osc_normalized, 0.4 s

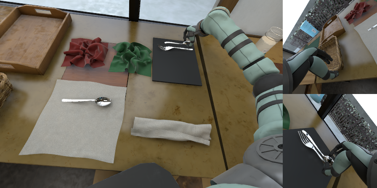R 619 -492 61, 0 0 -100, 98 -21 0, 13, tips 14 21 91, 15 56 92, 5 37 53. L 419 348 143, 0 0 -100, -100 -1 0, 34, tips 13 -16 104, 18 -63 105, 3 -62 105. Base. Head -23 46. Camera 192 -32 498, 44 -27 -85, -38 -92 10

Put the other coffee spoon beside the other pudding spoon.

[-0.348, 0.239, 0.002, 0.001, -0.005, -0.050, 1.00, 0.000, 0.000, 0.000, 0.000, 0.000, 0.000, 0.000, 0.000, 0.000, 0.000, 0.000, 0.000, 0.000, 0.000, 0.000, 0.16, 0.000, 0.000, 0.000, 0.000, 0.000, 0.000, 0.000, 0.000, 0.000, 0.000, 0.000, 0.000, 0.000, 0.000]
